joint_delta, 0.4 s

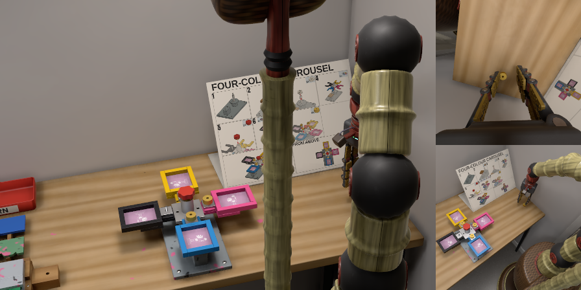R joints 15 -5 33 105 1 45 44, 478 -117 74, 3 0 -100, 87 49 3, 41. Torso joints 121. Camera -799 341 1059, 84 -7 -54, -11 -99 -5

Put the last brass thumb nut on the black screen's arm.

R535536511481492490467500
